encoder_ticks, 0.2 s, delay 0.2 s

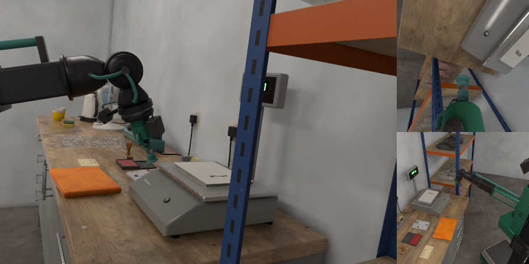R joints -34 105 124 89 4 -83 34, 658 427 196, 28 27 -92, -4 96 27, 40. Torso joints 604. Camera 920 -175 362, -27 95 -14, 95 29 11
1661,3244,124,89,2095,1108,2437,40,604

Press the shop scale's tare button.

1584,3194,127,93,2070,1218,2511,40,604
